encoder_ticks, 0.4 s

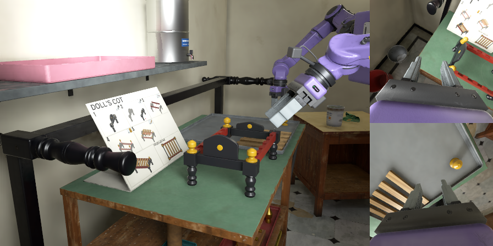R joints 39 117 95 110 87 51 38, 234 -585 865, 0 1 -100, -88 -48 0, 48. L joints 92 76 79 127 31 62 42, 542 259 1027, 70 -10 -71, -14 -99 0, 50. Torso joints 809. Base. Camera 793 993 1204, -5 -97 -25, -100 5 -1
2489,3384,3133,3305,3032,2634,2478,48,3096,2915,2945,3498,2397,2755,2526,50,809,0,0,2048

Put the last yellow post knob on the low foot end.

2546,3369,2973,3175,3152,2551,2091,48,3095,2914,2944,3497,2397,2754,2526,50,809,0,0,2048
